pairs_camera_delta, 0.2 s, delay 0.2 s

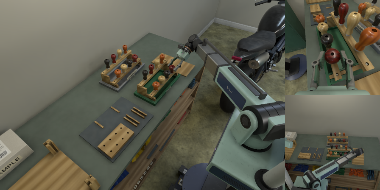R 207 -192 1198, -65 76 8, -62 -58 53, 45. Base. Camera 1732, -1 -68 -74

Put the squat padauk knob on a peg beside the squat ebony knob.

position x=+0 y=+0 z=+0 grip=+12 | base forward=+0 left=+0 turn_left=+0.0
